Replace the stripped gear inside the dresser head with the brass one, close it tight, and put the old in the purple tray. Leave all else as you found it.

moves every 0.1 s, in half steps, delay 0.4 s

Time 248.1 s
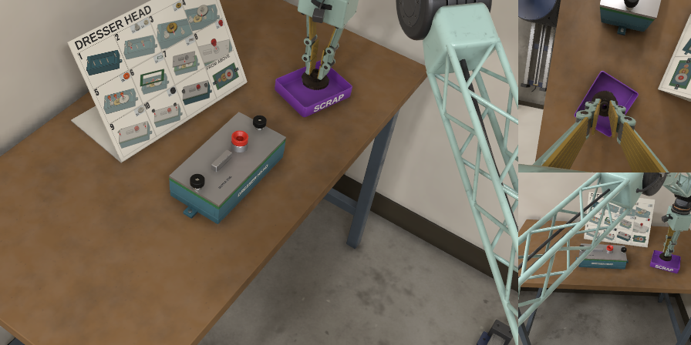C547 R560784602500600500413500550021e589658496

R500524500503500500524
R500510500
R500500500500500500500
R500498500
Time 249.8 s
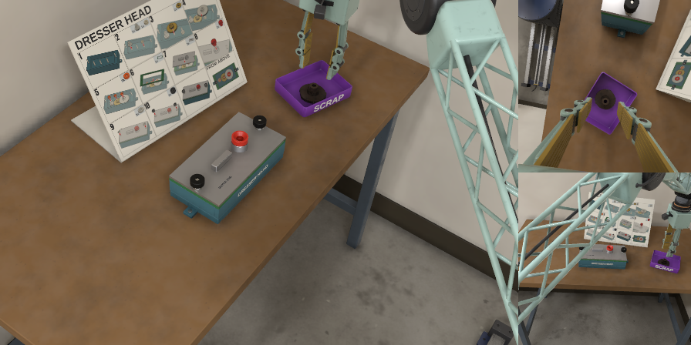C547 R560774600500600501413499550078e590649492

R525458419497500500540
R521468435496500498540
R514478452
R507490475
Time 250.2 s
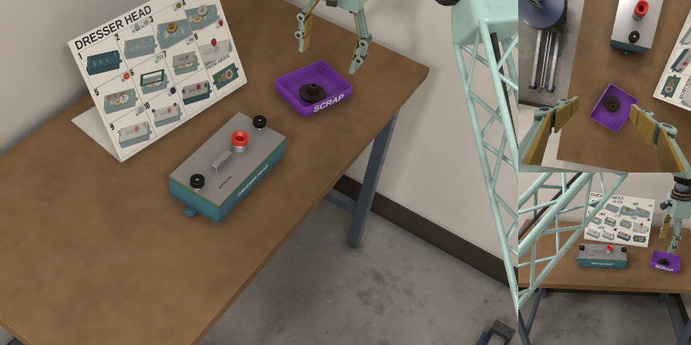C547 R565759584499600502413498550136e593626479

R501498492
hold
hold
hold
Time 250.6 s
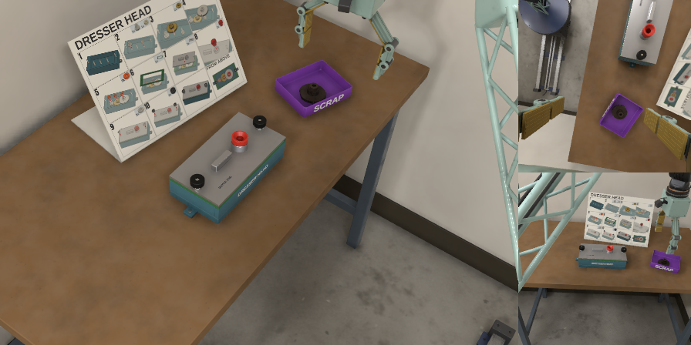C547 R568754573500600502413499550176e596615471

hold
hold
hold
hold
